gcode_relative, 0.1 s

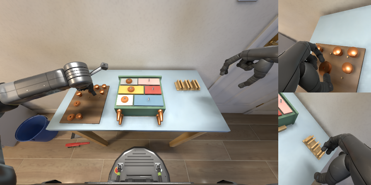R 380 -344 230, 0 0 -100, 94 33 0, 55, tips 15 12 125, 24 81 125, 6 82 125, -10 40 66, -22 39 59. L 451 264 59, 0 0 -100, -72 -70 0, 17, tips 16 -24 107, 19 -67 108, 7 -45 63, -10 -43 57, -22 -41 52. Base. Head 0 46. Camera 133 0 468, 60 0 -80, 0 -100 0

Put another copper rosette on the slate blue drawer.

T1 G91 G1 X0.0 Y0.0 Z0.0 A0.0 B0.0 C0.0 S54.7
T2 G91 G1 X-2.8 Y-12.2 Z16.7 A0.0 B0.0 C-1.7 S2.0
